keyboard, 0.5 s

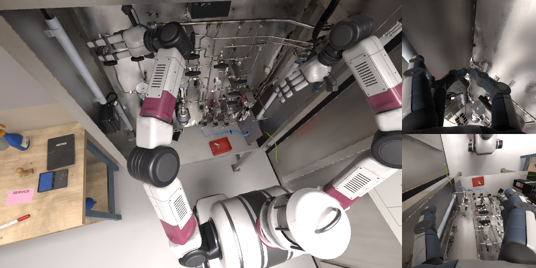R 408 492 440, 0 100 0, -97 0 -24, 126, tips 0 -75 145, 23 74 147, 0 74 147, -23 74 147. L -234 394 525, -85 32 42, 46 5 89, 6, tips 0 13 145, 23 -87 141, 0 -11 147, -23 -78 145. Camera 1299, 8 89 45, 100 -9 0

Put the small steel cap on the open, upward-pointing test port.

L> a12 r9 w7 x6 thumb 0 8 4 middle 0 -13 8
